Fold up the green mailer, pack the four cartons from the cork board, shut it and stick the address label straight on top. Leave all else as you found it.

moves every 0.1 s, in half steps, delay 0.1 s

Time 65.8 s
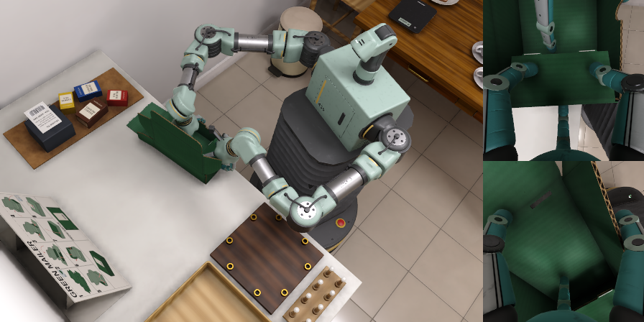C560 R490868479511598516598492484142t500418647i571541647m427544645e503803537 L514858453464589529520477595080t500548647i541475647m459476647e578810381

Rm504494503 L500500500
Rm505493503 L498502501498498496500t500495500i496503500m504503500
L496506502492496488500
Rm506492503 L495510504485494483500t500494500i496503500m505503500
Rm506492504 L494514505483492477500t500495500i495503500m504503500
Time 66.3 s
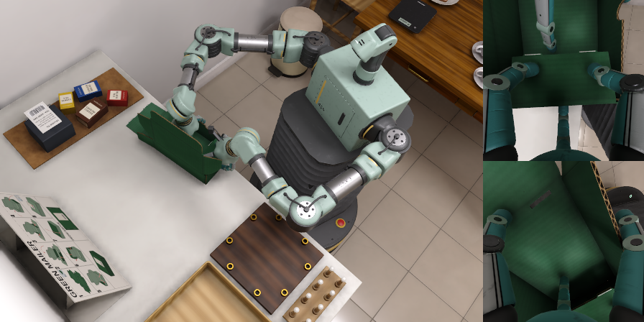C560 R490868479511598515598492484142t500417646i571541647m427544645e503803537 L514858453466590528519478596074t500544647i540477647m461478647e578810382

Rm506491504 L494514505482492475500t500495500m505503500
Rm507491504 L495516503482494475500t500495500i495503500m501501500
Rm507490505 L498516501483496477500t500497499i496502499m504502499
Rt500502501m508490505 L500516500484498479500t500486496i480511494m520511494
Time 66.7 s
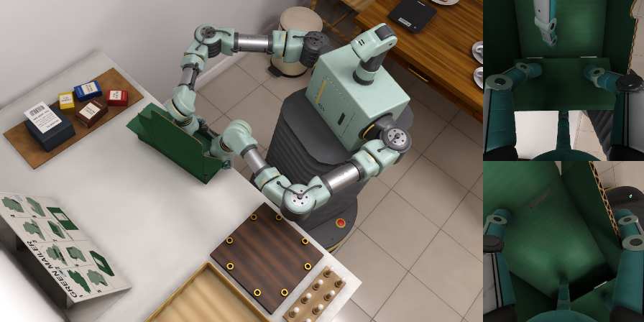C560 R490869479511598515598491484142t500417646i571541647m427543645e503803537 L513860454476595518513485598065t500539647i537479647m464479647e572805389

L501514497485500481500t500475491i467518485m533519485
Rm508489505 L503512497487500482500t500471488i463520480m538522479
Rt500503501m508490504 L502508499488500484500t500482492i475512486m533519482
Ri501500500 L500504500490500487500t500489497i485506494m529516484
